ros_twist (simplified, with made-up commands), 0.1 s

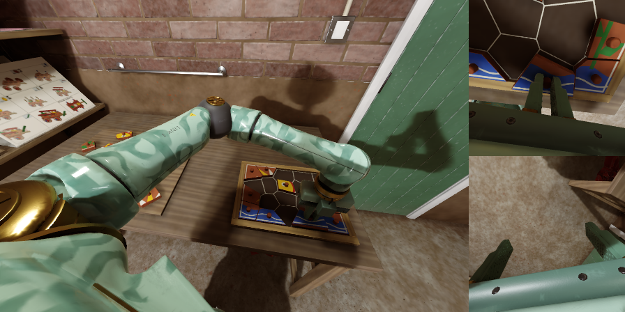R 402 -364 1000, 1 1 -100, 42 91 1, 110. L 485 6 855, 0 -1 -100, 40 -92 1, 12. Base. Head 37 42. Camera 174 50 1285, 59 45 -67, 60 -80 0

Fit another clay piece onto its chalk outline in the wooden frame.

right_twist: {linear: {x: 0.000, y: 0.000, z: 0.000}, angular: {x: 0.00, y: 0.00, z: 0.00}}
right_gripper: {position: 0.110}
left_twist: {linear: {x: 0.006, y: -0.007, z: 0.000}, angular: {x: 0.00, y: 0.00, z: 0.00}}
left_gripper: {position: 0.000}
cmd_vel: {linear: {x: 0.000, y: 0.000}, angular: {z: 0.00}}
head: {pan: 0.00, tilt: 0.00}
